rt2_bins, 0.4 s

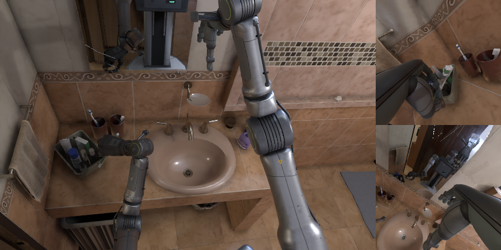R 710 -14 705, 0 0 -100, 100 0 0, 114, tips 18 -13 147, 25 124 148, 5 125 149, -15 125 145, -33 123 122. L 721 341 146, 18 28 -94, -43 -84 -33, 1, tips 21 -41 128, 22 -66 130, 8 -54 75, -12 -51 67, -26 -50 61. Camera 48 201 1214, 59 -18 -79, -14 -98 12

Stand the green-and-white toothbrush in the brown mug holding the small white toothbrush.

0 128 128 128 128 128 128 0 128 128 128 128 128 128 128 128 128 128 128 128 128 128 128 167 115 154 105 87 163 255 128 128 128 128 128 128 128 128 128 128 128 128 128 128 128
